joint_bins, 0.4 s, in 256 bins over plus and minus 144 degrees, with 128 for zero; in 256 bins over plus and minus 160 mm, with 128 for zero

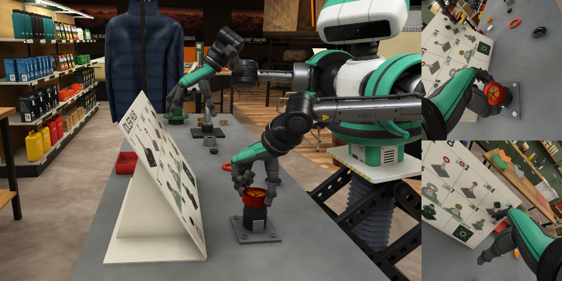R joints 97 20 -69 94 -125 97 -115, 555 6 1059, 0 0 -100, 100 0 0, 96, tips 15 -12 123, 23 106 124, 6 106 125, -10 40 66, -21 39 60. L joints -15 98 20 115 117 -52 -40, 444 286 937, 0 1 -100, -51 86 1, 52, tips 15 -12 124, 24 -80 125, 6 -79 126, -10 -40 65, -22 -39 59. Torso joints 220. Base. Camera 643 950 1249, -14 -95 -27, -99 14 2

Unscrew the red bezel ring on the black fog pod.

128 128 128 128 128 128 128 255 128 128 128 128 128 128 128 128 128 128 128 128 128 128 128 130 118 130 141 90 121 184 93 129 109 121 127 142 124 128 141 123 128 128 125 129 128 126 128 128 128 128
